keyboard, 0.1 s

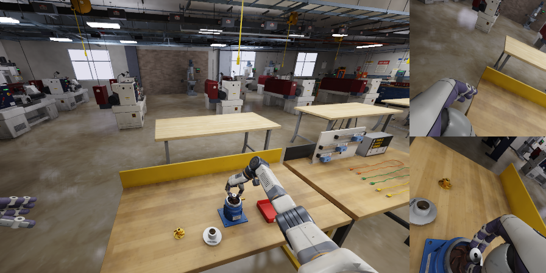R 159 627 649, 0 100 0, -98 0 22, 21, tips 16 27 124, 24 63 125, 7 63 125, -10 43 56, -22 42 51. L -440 331 285, 61 58 53, 72 -14 -68, 96, tips 15 12 123, 21 -106 124, 4 -106 125, -13 -107 122, -28 -104 102. Base. Camera 1644, 0 40 92, 100 0 0

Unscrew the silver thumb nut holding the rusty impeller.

R> e8 z7
